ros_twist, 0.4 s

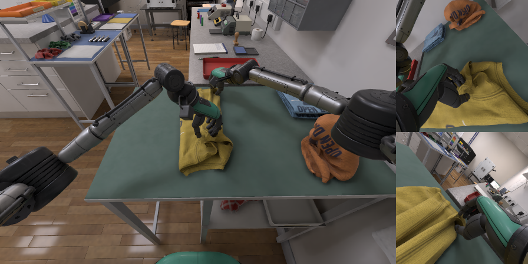R 747 -76 927, 30 9 -95, 85 42 31, 26, tips 15 26 124, 21 68 126, 4 68 125, -12 67 122, -28 67 110. L 470 -25 939, -2 7 -100, -27 96 7, 27, tips 15 -25 125, 21 -68 125, 4 -68 125, -12 -65 121, -27 -67 109. Base. Head 0 42. Camera 125 0 1324, 68 0 -74, 0 -100 0

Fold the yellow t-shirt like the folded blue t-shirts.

right_twist: {linear: {x: 0.001, y: 0.000, z: 0.006}, angular: {x: 0.00, y: 0.00, z: 0.00}}
right_gripper: {position: 0.027}
right_thumb: {thumb_x: -0.002, thumb_y: 0.004, thumb_z: 0.001}
right_index: {index_x: 0.000, index_y: -0.002, index_z: 0.000}
right_middle: {middle_x: 0.000, middle_y: 0.000, middle_z: 0.000}
right_ring: {ring_x: 0.000, ring_y: 0.002, ring_z: 0.000}
right_little: {little_x: 0.000, little_y: 0.000, little_z: 0.000}
left_twist: {linear: {x: 0.001, y: 0.000, z: 0.006}, angular: {x: 0.00, y: 0.00, z: 0.00}}
left_gripper: {position: 0.027}
left_thumb: {thumb_x: 0.000, thumb_y: -0.004, thumb_z: 0.000}
left_index: {index_x: 0.000, index_y: 0.000, index_z: 0.000}
left_middle: {middle_x: 0.000, middle_y: 0.000, middle_z: 0.000}
left_ring: {ring_x: 0.000, ring_y: 0.000, ring_z: 0.000}
left_little: {little_x: 0.000, little_y: 0.000, little_z: 0.000}
cmd_vel: {linear: {x: 0.000, y: 0.000}, angular: {z: 0.000}}
head: {pan: 0.00, tilt: 0.00}
